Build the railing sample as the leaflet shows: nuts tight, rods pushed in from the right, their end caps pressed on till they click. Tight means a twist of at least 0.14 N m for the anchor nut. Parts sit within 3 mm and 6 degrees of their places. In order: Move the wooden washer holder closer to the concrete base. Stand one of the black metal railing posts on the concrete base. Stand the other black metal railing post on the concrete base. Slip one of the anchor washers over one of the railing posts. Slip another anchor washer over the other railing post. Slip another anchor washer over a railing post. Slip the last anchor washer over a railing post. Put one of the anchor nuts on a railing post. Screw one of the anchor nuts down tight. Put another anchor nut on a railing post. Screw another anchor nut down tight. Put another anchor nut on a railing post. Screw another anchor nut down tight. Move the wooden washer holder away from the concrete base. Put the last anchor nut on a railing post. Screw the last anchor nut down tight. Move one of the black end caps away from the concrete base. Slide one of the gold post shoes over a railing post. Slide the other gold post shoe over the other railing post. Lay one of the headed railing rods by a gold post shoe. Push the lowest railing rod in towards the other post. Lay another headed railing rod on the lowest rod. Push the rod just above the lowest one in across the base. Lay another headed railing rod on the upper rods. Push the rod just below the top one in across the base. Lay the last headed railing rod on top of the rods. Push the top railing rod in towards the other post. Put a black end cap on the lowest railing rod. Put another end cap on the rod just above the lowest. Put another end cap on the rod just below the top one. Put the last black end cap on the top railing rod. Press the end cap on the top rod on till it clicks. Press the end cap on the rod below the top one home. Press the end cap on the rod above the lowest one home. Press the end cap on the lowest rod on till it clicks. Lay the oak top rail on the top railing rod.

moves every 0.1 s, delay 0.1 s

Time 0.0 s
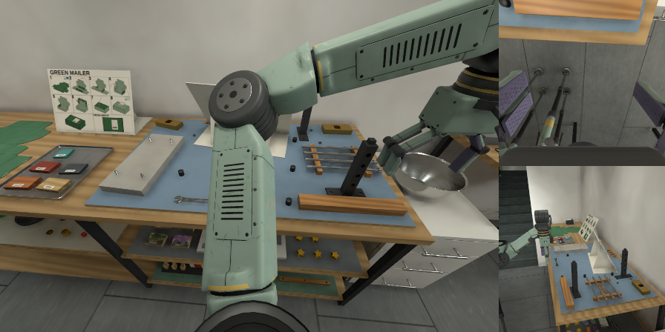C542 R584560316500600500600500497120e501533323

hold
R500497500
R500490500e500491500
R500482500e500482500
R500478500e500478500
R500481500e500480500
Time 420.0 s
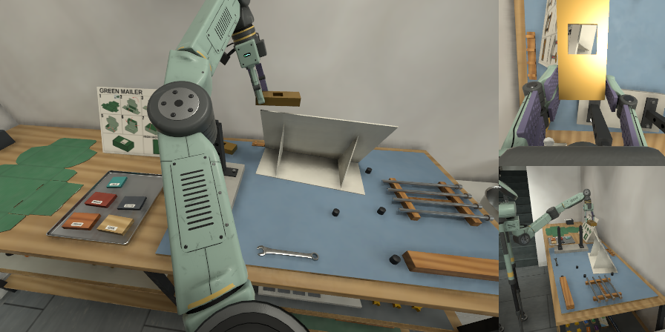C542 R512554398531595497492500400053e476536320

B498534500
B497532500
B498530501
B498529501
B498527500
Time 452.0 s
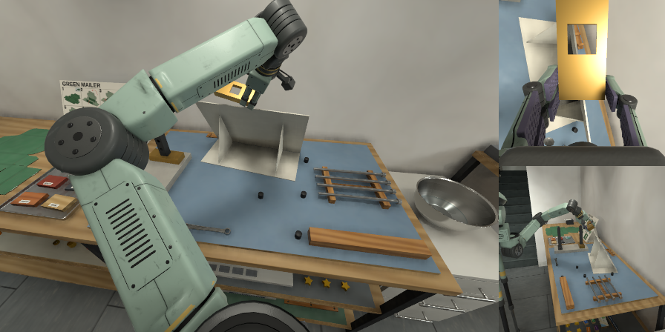C542 R505553395479573565538445574053e446540307

B484466501
B486469500
B487471500
B488474501
B489476501
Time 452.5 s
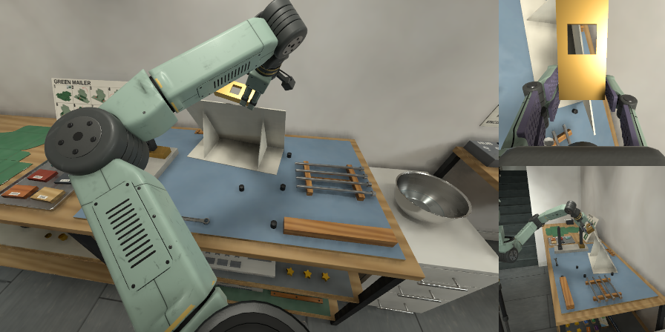C542 R505553395479573565538445574053e447540307

B491480500
B492484500
B494487500
B496490500
B497494500
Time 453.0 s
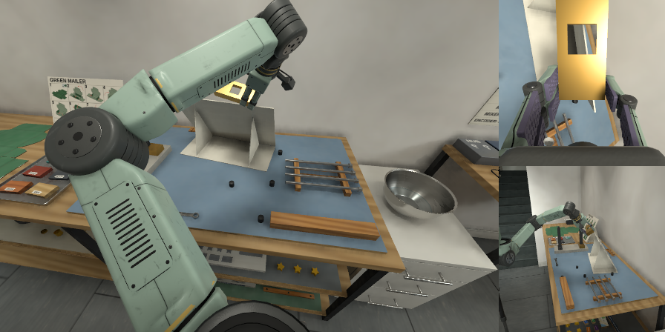C542 R505553395479573565538445574053e448541307

hold
hold
hold
hold
hold
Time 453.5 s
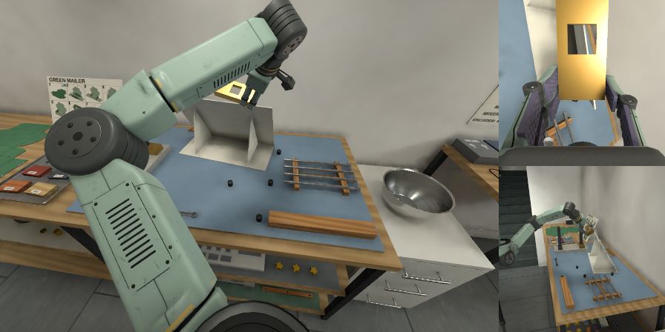C542 R505553395479573565538445574053e448540306

hold
R493499496498500500500
R484498491497500500500
R469497488495499500500
R457497487493498501500
R450497488492497501500
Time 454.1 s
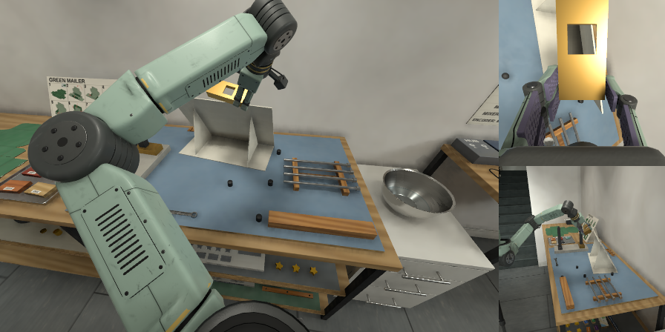C542 R497553392478576562538448577053e444541302

R447498489492497501500
R448498489493497500500e484505483
R448498489492497500500e486505484
R446499489492497501500e488503485
R448499489493497501500
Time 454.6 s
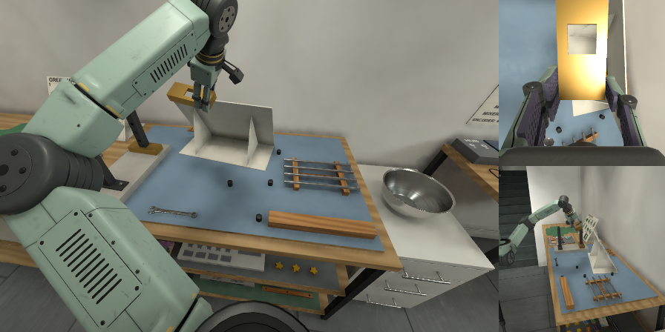C542 R472551386476583550534459584053e435542292

R448500489493497501500
R447501489492497501500
R447502489492497501500
R448503489493497501500
R448504489493497501500
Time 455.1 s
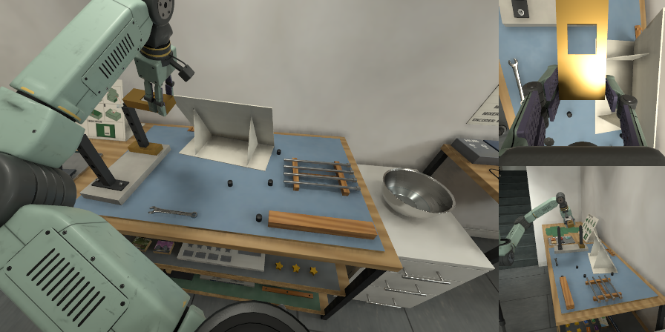C542 R439552379473590534530474592053e430543285

R447506488493497501500
R447507489493498501500
R449508490493498501500
R449510489492497501500
R450512489493497502500
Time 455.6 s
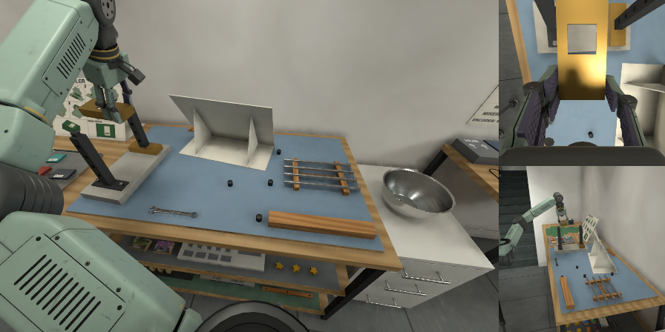C542 R411556373472594520526487596053e429543282

R457512491494498502500
R463512493495498501500
R474509495496498501500
R483506497497499501500
R491503499
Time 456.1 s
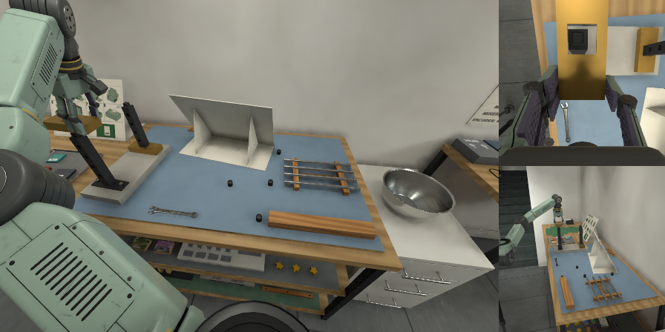C542 R389562368471595509522497598053e431543286

R496501500
R499500500500499501500
hold
hold
hold
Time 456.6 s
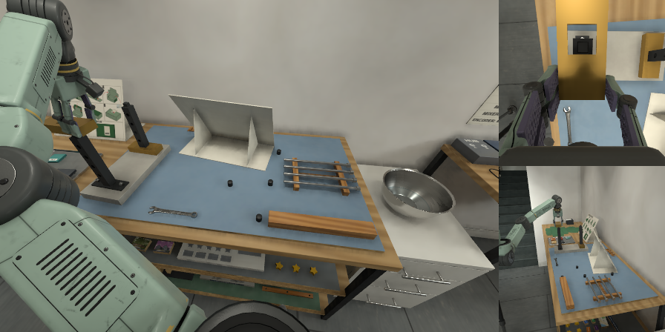C542 R386563368470595507521500598053e431544287

R502505500500501500500
R504511500
R502517500e491513494
R501520500
R500519500
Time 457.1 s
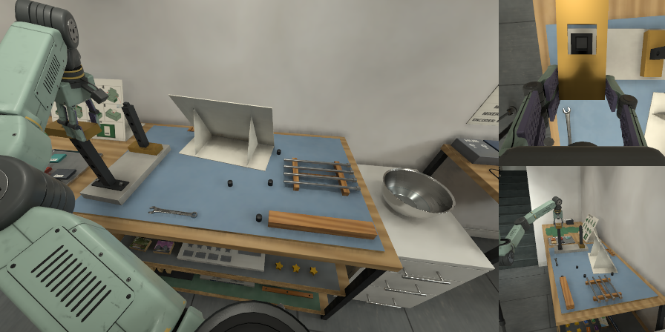C542 R387566368470595507522500598053e429547285

R500513500
R500507500
R500503500
hold
hold
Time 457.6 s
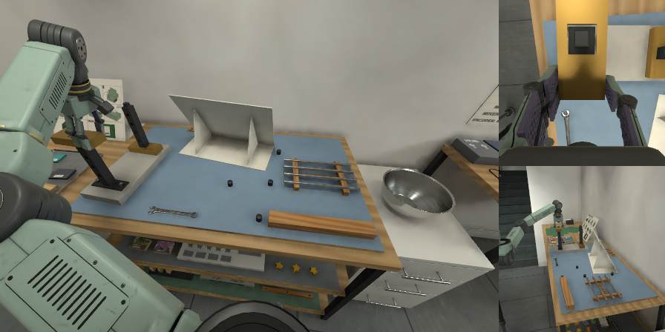C542 R387574368470595507521500598053e426550283

hold
R500500500500501501500
hold
R499501500
R500502500
R500503500
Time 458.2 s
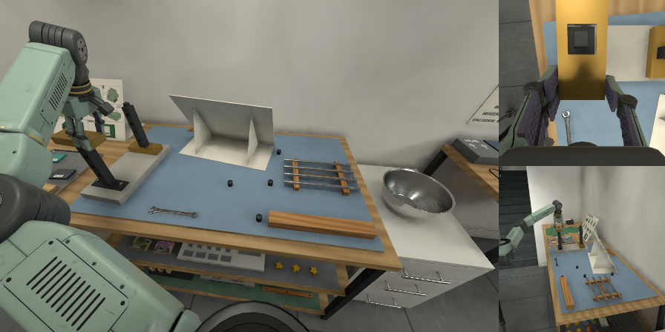C542 R387574368470595507522500597053e426551283

R500503500
hold
hold
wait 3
R501503499
hold
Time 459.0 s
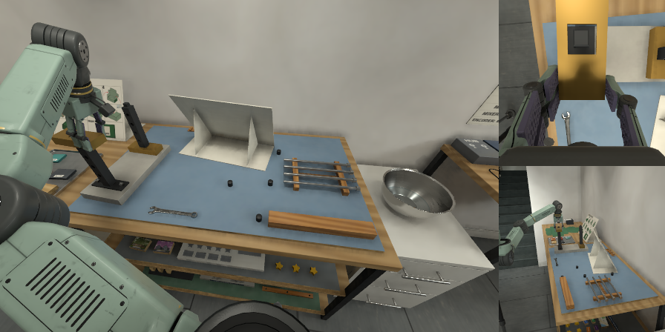C542 R387575368469595507522500597053e426551282

R501502500
hold
hold
R499499500
hold
hold
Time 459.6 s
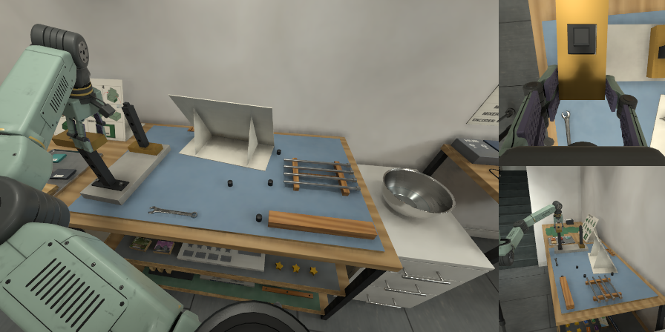C542 R387575368470595507522500597053e425551282

hold
R500508500
R500518500
R500531500
R500541500
R500546500
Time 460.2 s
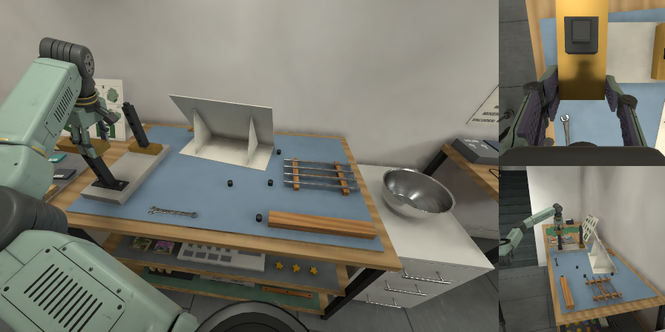C542 R387583368469595507522500597053e423555280

R500548500
R500546500e493526494
R500544500e494528495
R500536500e496521496
R500527500
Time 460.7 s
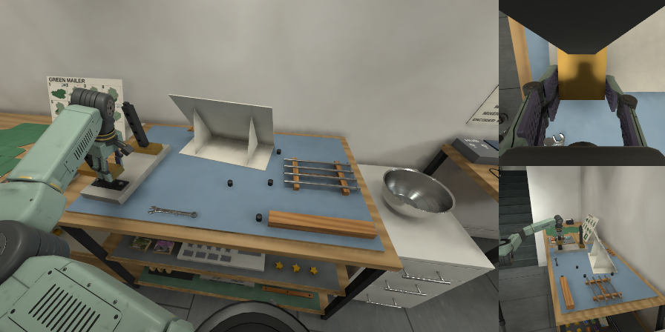C542 R387606368469595507522500597053e419569276

R500520500
R500516500
R500512500
R500509500
R500505500
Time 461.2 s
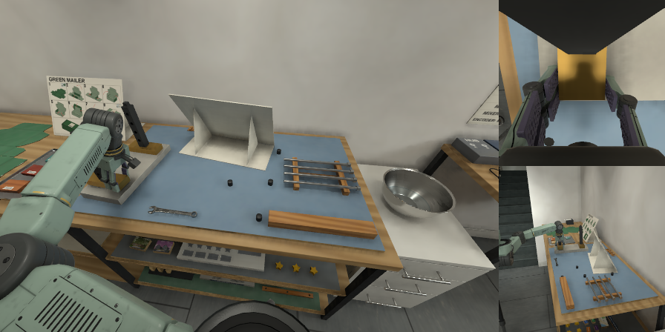C542 R387619368469595507522500598053e418574275

R500502500
hold
hold
R503501500500499500500
R506501500500497500500
R512501499500495500500
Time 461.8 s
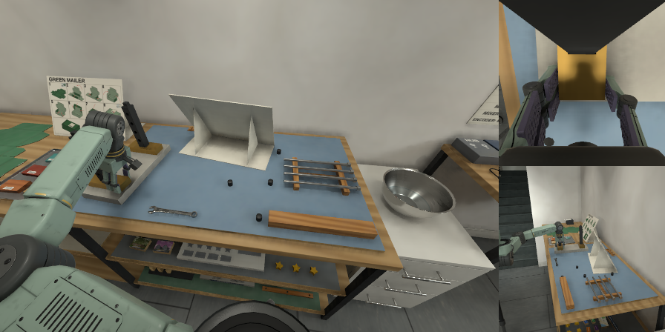C542 R387621368469595507521500598053e418575275

R520501499500492500500
R526501498500490500500
R526501500500491499500
R527501502500491499500
R527501503500490499500
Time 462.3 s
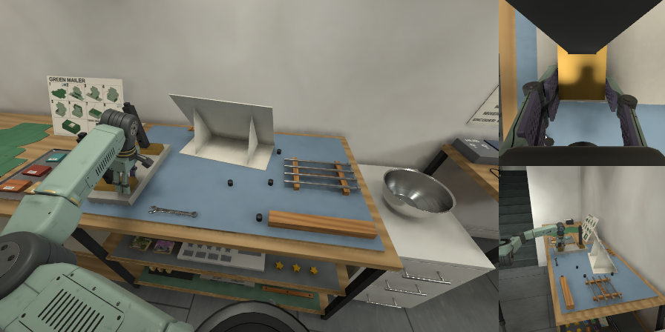C542 R396621367468595502506500600053e418575276

R527501504500489499500
R527501505500489499500
R526501507500489499500e506492513
R526501508500488499500e508484516
R525501509500487499500e509484516
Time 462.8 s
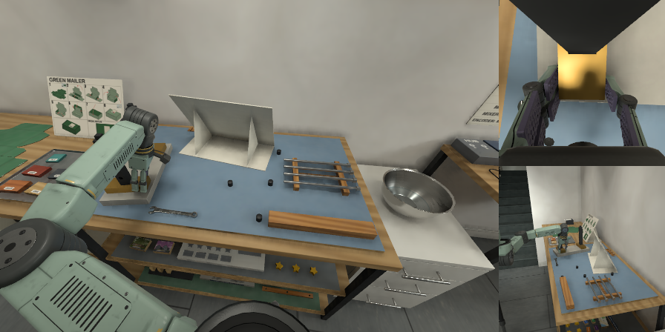C542 R408621369468595496489500599053e420574281

R524501510500487499500e510490518
R523501512501486499500e511490520
R522501512501485498500e512489519
R520501514501485498500
R519501514500485499500
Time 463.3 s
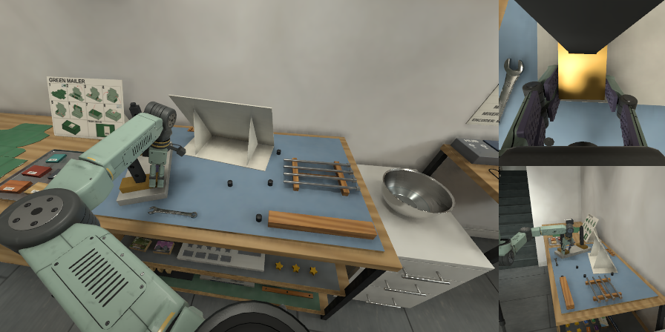C542 R419621375469595491471500596053e425566290

R517501514500485499500
R516501515501484499500e516497522
R515501517501483499500e520492525
R514501519501482499500
R512501519501481499500
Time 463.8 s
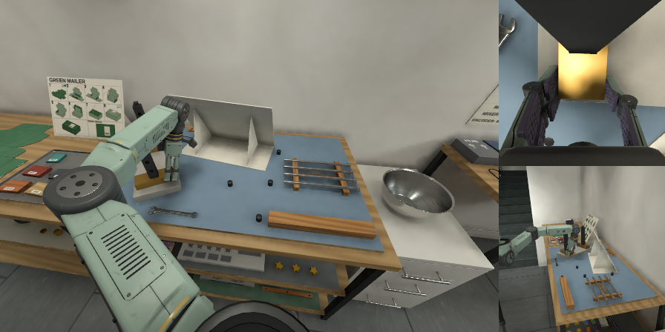C542 R427621383471595485455501589053e434564301

R509501518501482499500
R506501518502483500500
R504501517502483500500
R501501514502485500500
R499501508501488500500
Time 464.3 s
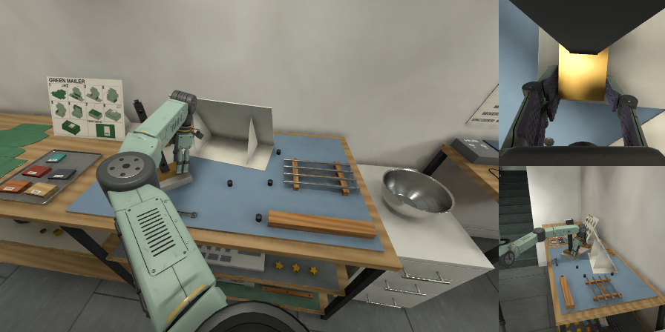C542 R433621392476595480439501580054e445566313

R498501504
hold
R497501502
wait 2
R499500501
R500500500
hold
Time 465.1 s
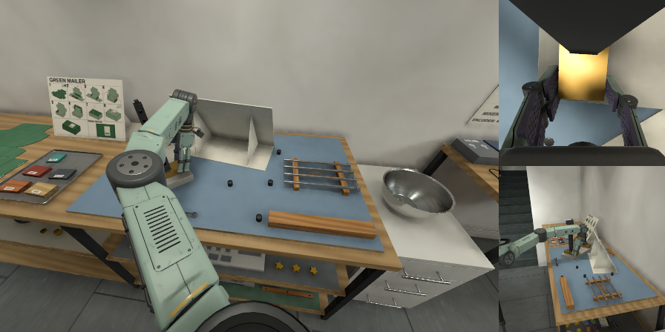C542 R433621393476595479438501578054e448566316

hold
R501500499
R502500497
R504500493
R507500489501491500500
R509500485
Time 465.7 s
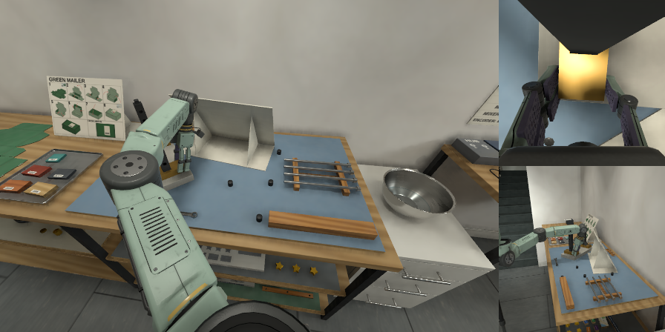C542 R434621392475595481438500578054e447565314

R509500483e490494491
R508500484e491492491
R508500485e492493491
R506500487e494496494
R505500490
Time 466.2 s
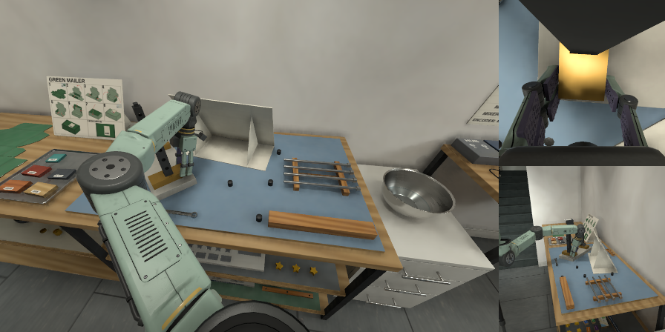C542 R438621386476595480435499576054e442562309

hold
hold
R502500495499498500500
R502500496499501500500
R502500497499503500500
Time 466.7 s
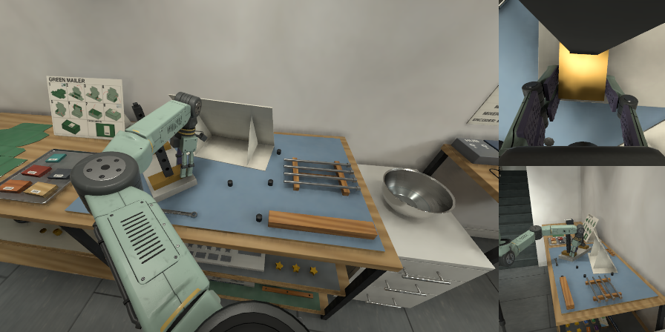C542 R438621386475595481437499577054e440562308

R502500499499504500500
hold
hold
hold
R501500499500500499512
hold
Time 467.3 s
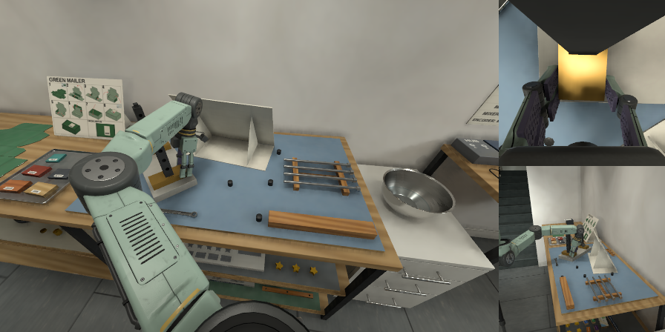C542 R438621386475595482440500580053e440561307

hold
hold
hold
hold
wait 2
R502492502
